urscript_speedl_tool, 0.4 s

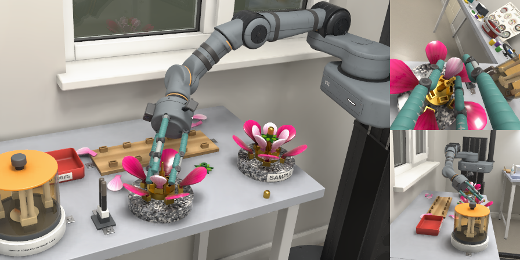R -36 641 974, -13 43 -89, -27 -88 -39, 48. Base. Camera 746, 3 47 88, 100 -7 0

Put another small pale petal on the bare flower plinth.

speedl(in_tool([0.006, 0.003, -0.113, 0.06, -0.04, -0.10]), a=5)
rq_move(200)
set_base([0.000, 0.000, 0.000])
